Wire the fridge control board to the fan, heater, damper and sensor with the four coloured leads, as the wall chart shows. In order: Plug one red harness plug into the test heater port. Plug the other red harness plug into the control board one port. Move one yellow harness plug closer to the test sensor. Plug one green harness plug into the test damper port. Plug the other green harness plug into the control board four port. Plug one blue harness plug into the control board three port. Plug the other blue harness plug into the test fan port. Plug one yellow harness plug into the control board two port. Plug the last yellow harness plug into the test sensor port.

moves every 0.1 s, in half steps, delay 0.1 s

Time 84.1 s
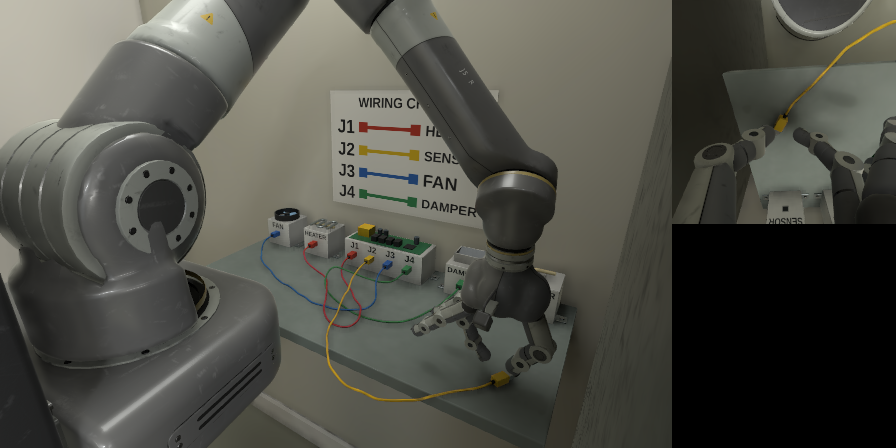C521 R561604374509599511426499567023t500476676i530625657m500523678r470622660e493460388

R502514500
R502528498498500500500
R502530498
R500524500
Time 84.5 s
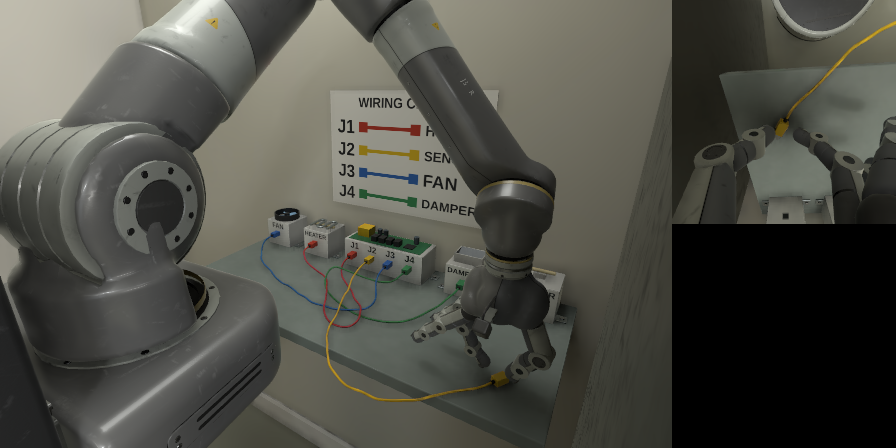C521 R561608374509599510426500567023t500476676i530625657m500523678r470622660e496464390

R498522500
R500520500t500504500m500496500r500503497
R500512500t500505500m500495500
hold
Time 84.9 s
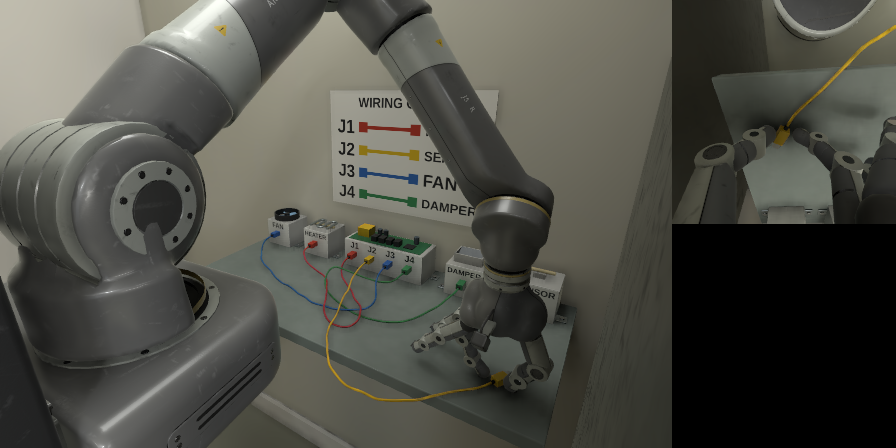C521 R561612374509599510426501567019t500478676i530625657m500520678r470621660e498466390

Rt500504500m500495500
Rt500505500m500495500
Rt500501500m500499500
Rt500510496i500497502m500486494r500502498
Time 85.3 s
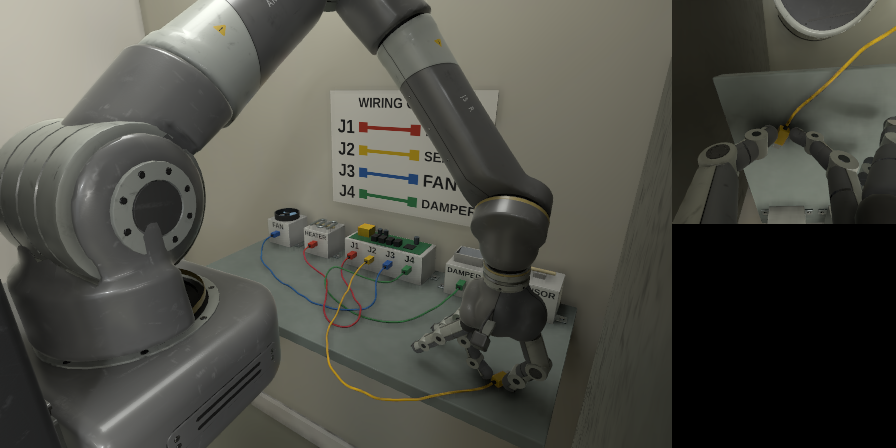C521 R561612374510599510426501567015t500479676i530625657m500517678r470621661e498466390

Rt500519491i500494505m500471485r500499501
R500502502t500527487i500493506m500462478r500495504
R500486502i500492506r500493505
R501464504i500492506m500465480r500492506
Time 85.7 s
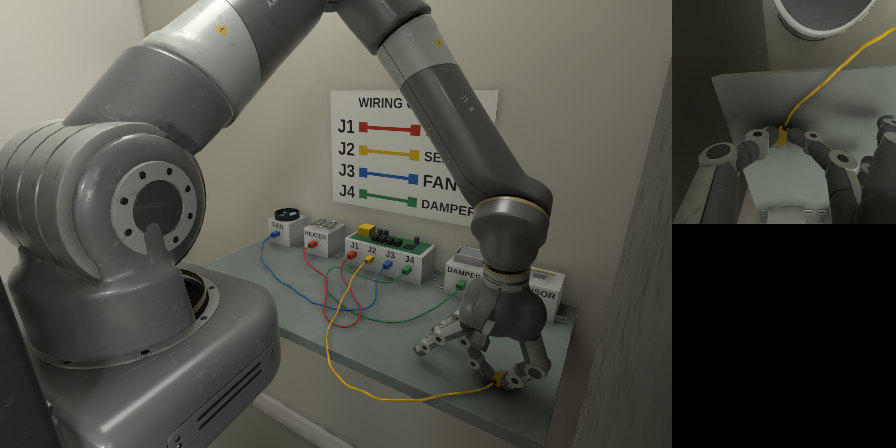C521 R561611374509599510426500567009t500482675i530618663m500514676r470616665e497465390

R508448511500498500500i500492506r500492506
R519442525500492500500i500492505r500492505
R541450552498486500500i500492505r500495503
R562462578498480500500i500492505r500498501
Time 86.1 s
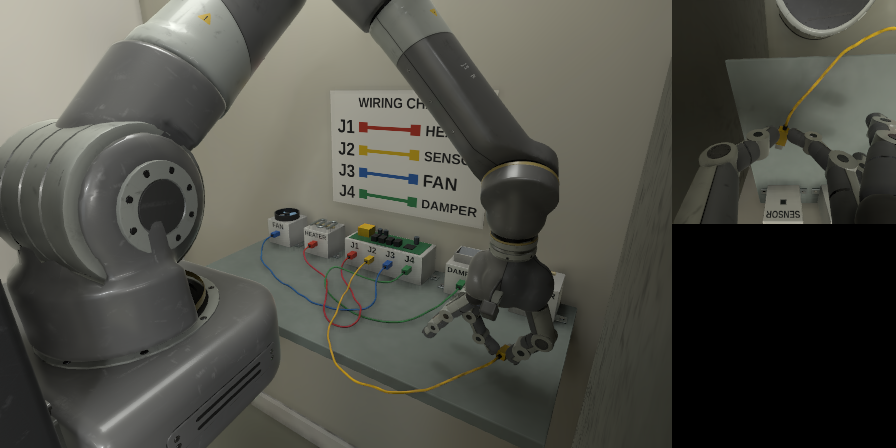C521 R564600378509599510423501564009t500482675i530609669m500514676r470607671e493461389

R571482593498476498500i500492505r500496502
R575498596498474498500i500492504r500495503
R566514588498476498500
R556524575500480498500r500496502
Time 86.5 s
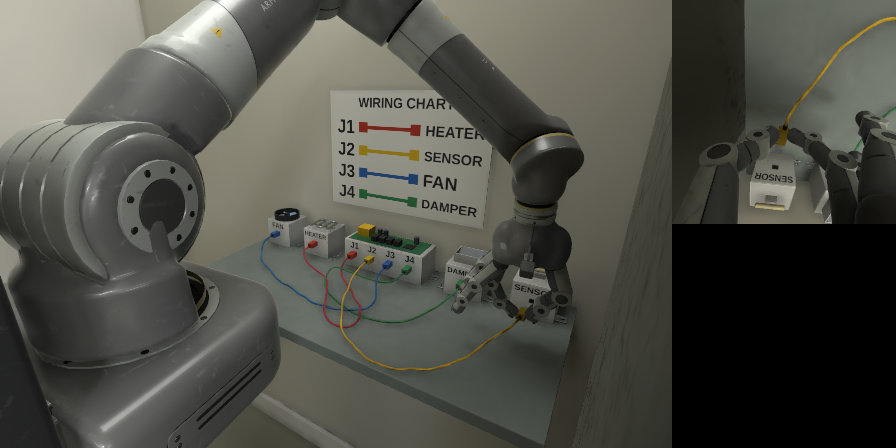C521 R582598401508599510412503547009t500482675i530598675m500514676r470602673e497471395

R539530552500486498500i500496502
R524530530502492498500
R510518514503496496500i500497501r500498501
R502506502
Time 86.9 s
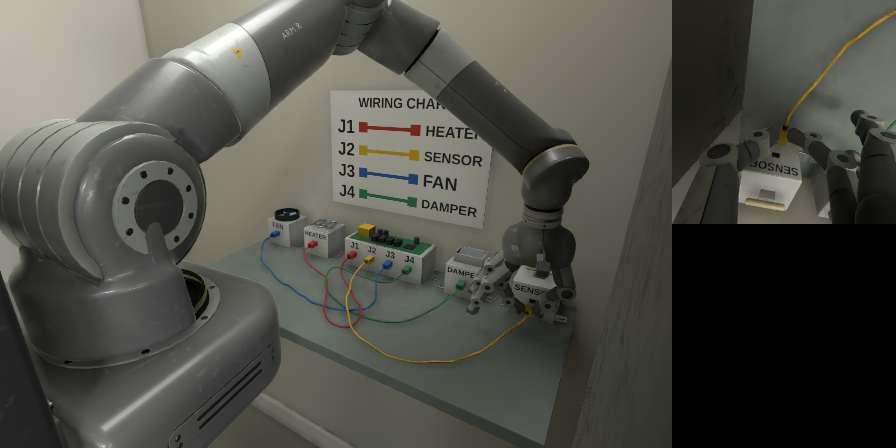C521 R588603408508599510408503540009t500482675i530595676m500514676r470600675e501478397

R498500500
hold
R502500502
R505500509499502494500
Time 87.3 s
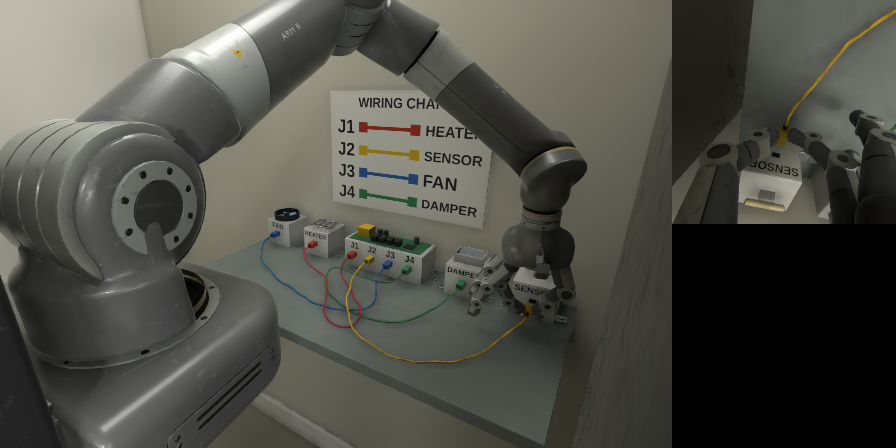C521 R588604408509599511408504540009t500482675i530594676m500514676r470598675e501478397

R506500515499502490500
R506500515499502492500
R507500507
R505500505
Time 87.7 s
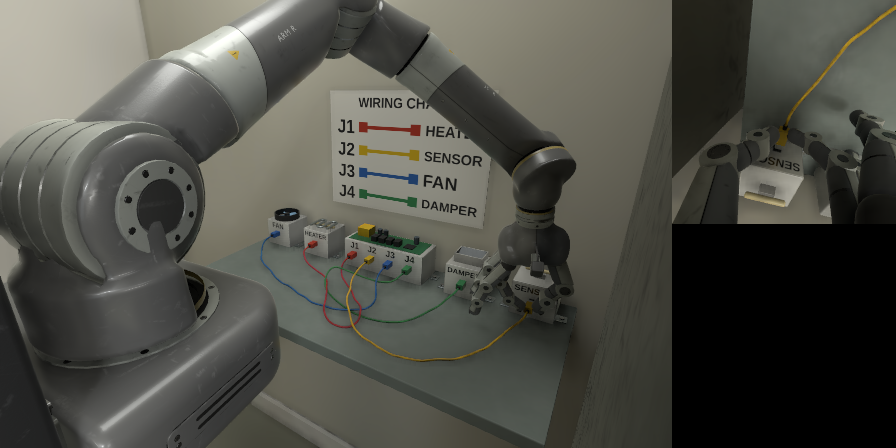C521 R590604411514599510409509541009t500482675i530594676m500514676r470598675e499479400

R503498505
R505498509
R506500511
R508502513
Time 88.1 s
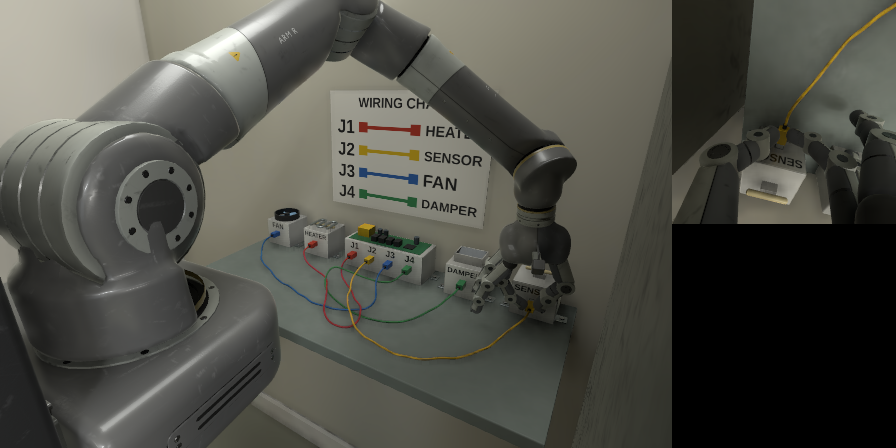C521 R591603412514599509409509541008t500482675i530594676m500513676r470598675e499480400

R509502520
R512502526
R516502529
R518502533
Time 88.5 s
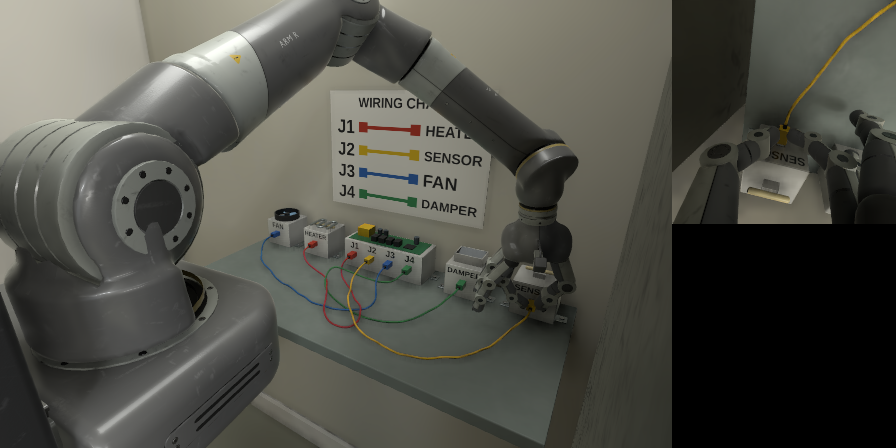C521 R592603414513599508409509541008t500483674i530594676m500514676r470598675e500483400

R517502535
R516504533
hold
R508502517
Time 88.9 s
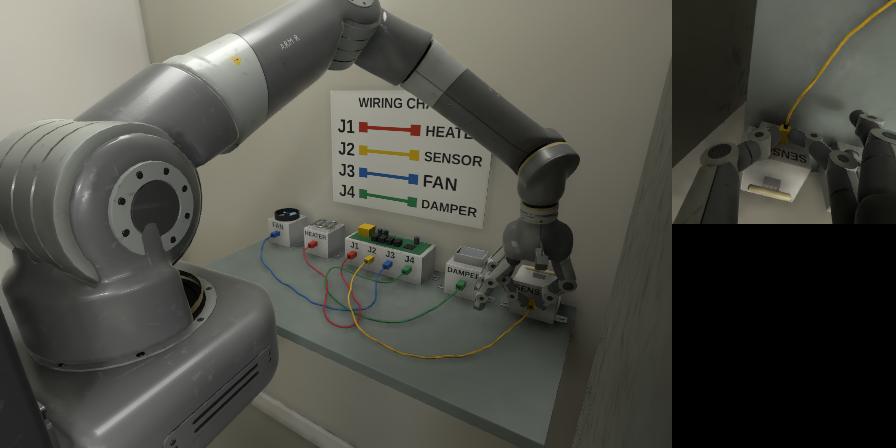C521 R593603414513599508409509541008t500484674i530594676m500515676r470598675e501483400

R499502508
R495502503
R494502501
R494502501
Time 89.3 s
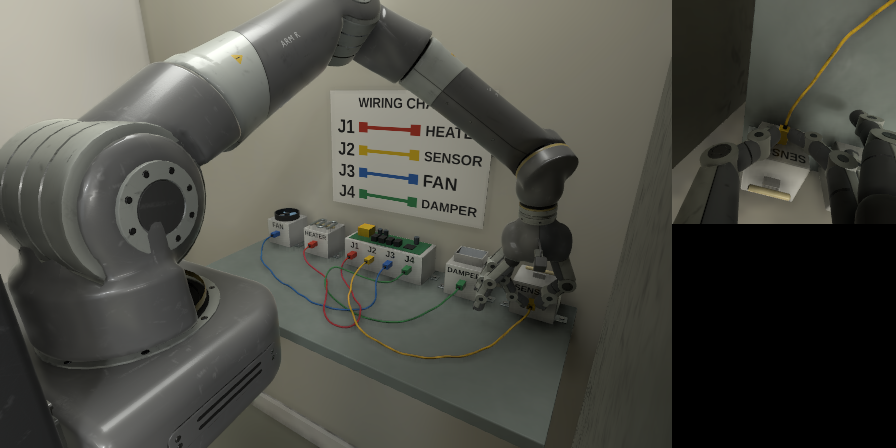C521 R592603414514599509409509541008t500483674i530594676m500514676r470598675e500481400

hold
hold
R498502502t500512495m500481492
R500500502t500501500m500499500
R500498502t500498500m500501500
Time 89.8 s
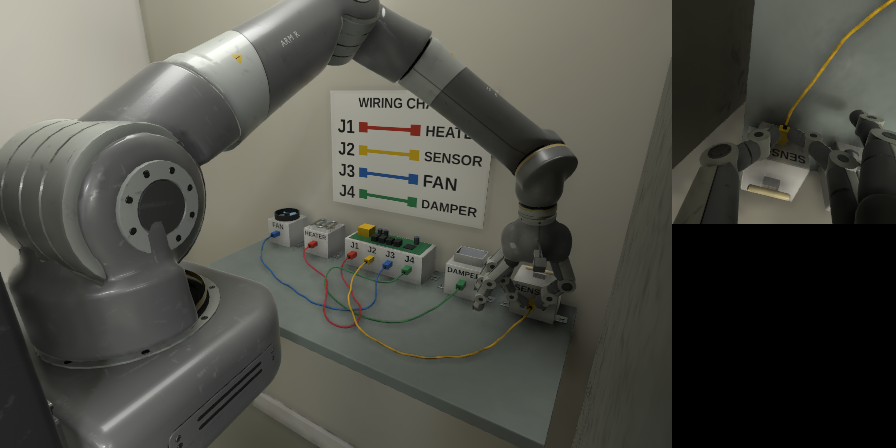C521 R592603414514599510409509541009t500482675i530594676m500515677r470598675e500481400

R500496500t500498500m500502500
R497482495t500497499m500503499
R492466489t500501499m500499499
R488456484t500492500i500509496m500508500r500508496
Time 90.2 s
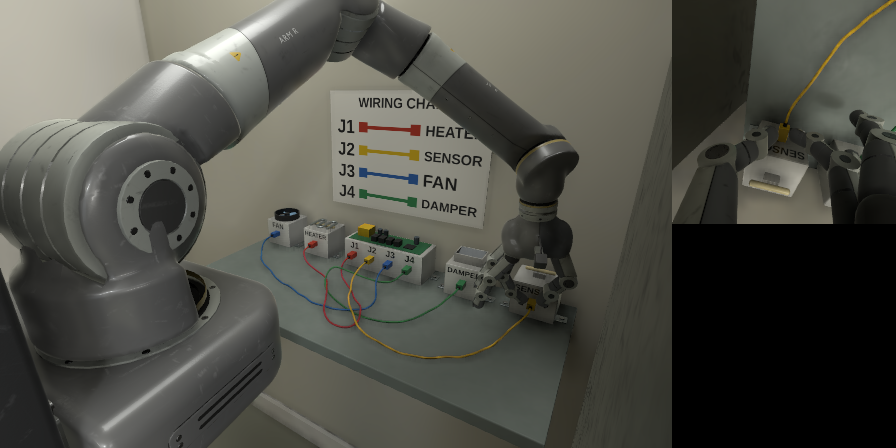C521 R592601414514599510409509541014t500480675i530594676m500517677r470598675e499480400

R485452480t500489501i500519490m500512501r500515491
R477446464t500489501i500520489m500512501r500516490
R467438451t500492501i500518488m500508501r500513491
R457434437i500513490r500512491
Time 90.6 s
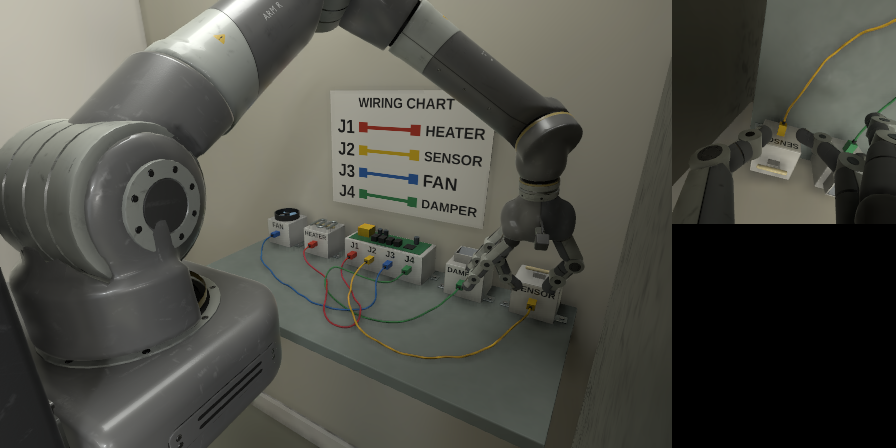C521 R587589407514598510409509541034t500471675i530612667m500528677r470612667e494471397

R453436433i500510492r500510492
R457446437r500507494
R462458444i500503497r500504496
R472472456
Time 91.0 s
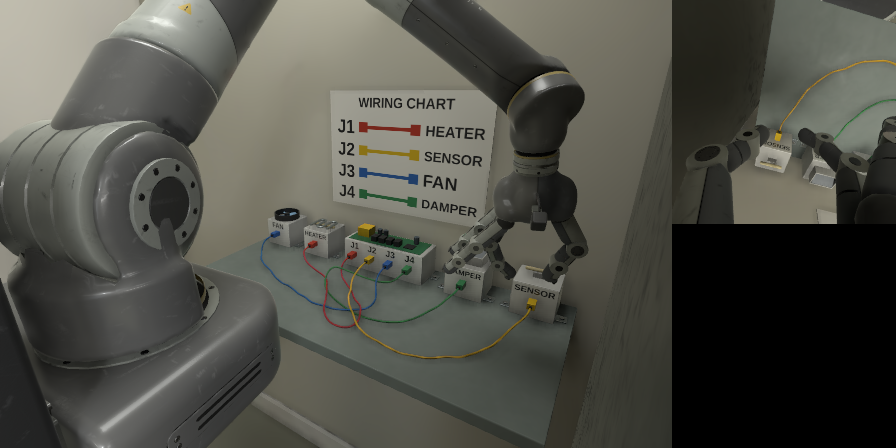C521 R577576394515598510409509541038t500468676i530624657m500530678r470623659e485456389

R480482469r500503497
R490492484r500503497
Ri500503497
Ri500503497
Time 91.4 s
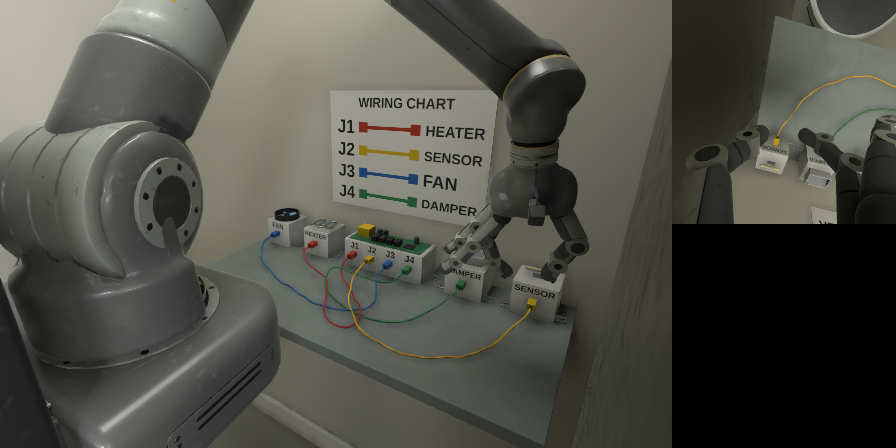C521 R573573388514598510409509541039t500468676i530620661m500530678r470621660e481451385

Ri500503497r500503497
Ri500503497
Ri500503497r500503497
Ri500503497r500503497
hold
Ri500505496r500506495
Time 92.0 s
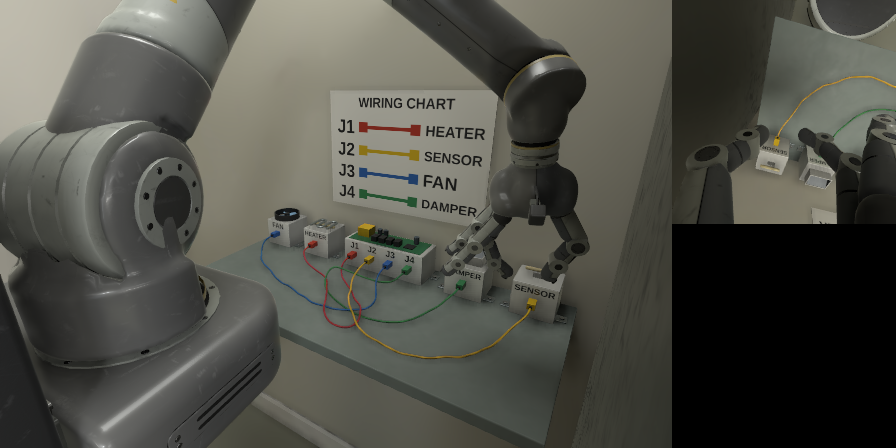C521 R573573388514599510409509541039t500468676i530616665m500530678r470618663e481451385

hold
hold
Ri500505496
Ri500504496
